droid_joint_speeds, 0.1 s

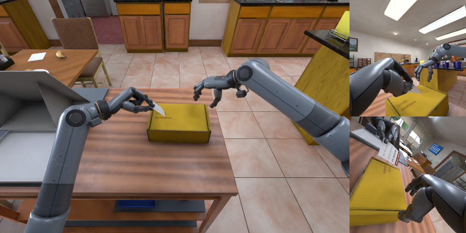R joints 47 54 -37 96 89 -57 -22, 646 -126 977, 10 18 -98, 49 85 21, 55, tips 17 11 124, 27 83 125, 6 82 124, -16 83 121. L joints 8 19 1 122 76 -58 -2, 551 88 1030, 12 -82 -56, -76 29 -59, 0, tips 16 -42 122, 24 -52 124, 6 -45 64, -14 -43 56. Torso joints 641. Base. Head 0 45. Camera 132 0 1398, 71 0 -71, 0 -100 0

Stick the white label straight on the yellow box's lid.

[0.00, -0.01, 0.00, -0.01, 0.01, 0.00, -0.01, 0.43, 0.000, 0.000, 0.000, 0.000, 0.000, 0.000, 0.000, 0.000, 0.000, 0.000, 0.000, 0.000, 0.59, -0.18, -0.24, -0.85, 0.77, -0.27, -0.79, 1.00, 0.000, 0.000, 0.000, 0.000, 0.000, 0.000, 0.000, 0.000, 0.000, 0.000, 0.000, 0.000, 0.000, 0.000, 0.000, 0.00, 0.00, 0.00]
